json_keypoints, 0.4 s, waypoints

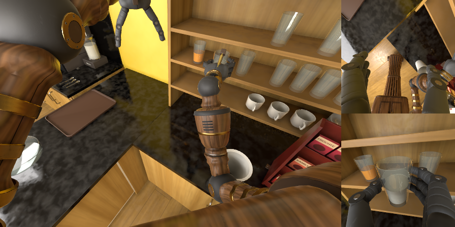R 687 -362 472, 81 -58 -11, -58 -81 -1, 52, tips 0 -39 145, 23 32 147, 0 30 147, -23 29 147. L 666 -22 613, 0 0 -100, 0 -100 0, 126, tips 0 76 145, 23 -74 147, 0 -74 147, -23 -74 147. Camera 128 -16 795, 67 -14 -73, -20 -98 0
{"right": {"points": [590.0, -292.3, 485.0, 707.9, -332.4, 472.0, 666.3, -390.7, 471.4], "thumb": [0.0, -39.1, 144.8], "index": [23.0, 31.8, 146.6], "middle": [0.0, 30.3, 146.7], "ring": [-23.0, 28.8, 146.8]}, "left": {"points": [666.7, -22.3, 732.5, 666.5, -95.2, 612.5, 666.4, 50.9, 612.6], "thumb": [0.0, 75.8, 144.9], "index": [23.0, -74.1, 146.5], "middle": [0.0, -74.1, 146.5], "ring": [-23.0, -74.1, 146.5]}}

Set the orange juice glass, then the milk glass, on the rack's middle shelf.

{"right": {"points": [641.9, -328.5, 484.6, 755.6, -374.7, 471.7, 722.4, -421.1, 471.8], "thumb": [0.0, -20.7, 141.7], "index": [23.0, 21.9, 145.2], "middle": [0.0, 19.4, 144.6], "ring": [-23.0, 18.0, 144.6]}, "left": {"points": [668.0, -23.9, 731.8, 667.8, -96.9, 611.7, 667.8, 49.2, 611.8]}}
